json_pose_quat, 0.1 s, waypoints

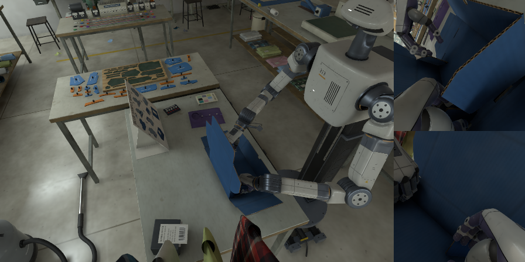R 510 -85 846, 26 27 -93, 88 32 34, 32, tips 15 24 124, 21 70 126, 4 71 126, -12 70 122, -28 73 109. L 532 115 806, 39 1 -92, -3 100 0, 0, tips 14 -40 123, 21 -52 126, 2 -51 124, -13 -50 121, -27 -50 109. Base. Camera 877 608 1799, -19 -68 -71, -95 31 -4
{"right": {"position": [0.510, -0.085, 0.846], "rotation": [0.030, 0.552, 0.812, 0.189], "gripper": 0.032, "thumb": [0.015, 0.024, 0.124], "index": [0.021, 0.070, 0.126], "middle": [0.004, 0.071, 0.126], "ring": [-0.012, 0.070, 0.122], "little": [-0.028, 0.073, 0.109]}, "left": {"position": [0.532, 0.115, 0.806], "rotation": [0.199, -0.016, 0.980, 0.001], "gripper": 0.000, "thumb": [0.014, -0.040, 0.123], "index": [0.021, -0.052, 0.126], "middle": [0.002, -0.051, 0.124], "ring": [-0.013, -0.050, 0.121], "little": [-0.027, -0.050, 0.109]}, "base": [0.000, 0.000, 0.000]}

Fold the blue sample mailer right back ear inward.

{"right": {"position": [0.515, -0.096, 0.880], "rotation": [0.004, 0.390, 0.912, 0.126], "gripper": 0.035, "thumb": [0.015, 0.022, 0.124], "index": [0.021, 0.071, 0.126], "little": [-0.028, 0.074, 0.109]}, "left": {"position": [0.533, 0.117, 0.799], "rotation": [0.192, -0.016, 0.981, 0.003], "thumb": [0.020, -0.079, 0.100], "index": [0.019, -0.025, 0.111], "middle": [0.005, -0.037, 0.115], "ring": [-0.012, -0.045, 0.119]}}
